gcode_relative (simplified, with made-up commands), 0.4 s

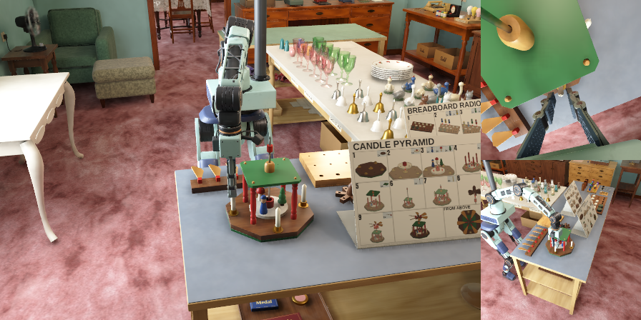R 680 -114 118, -1 1 -100, 99 -17 -1, 28. Base. Camera 1824 -276 794, -88 14 -45, 17 99 -2

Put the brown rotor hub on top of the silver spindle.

G91 G1 X-13.6 Y10.4 Z80.3 A0.3 B0.3 C-0.5 S40.4
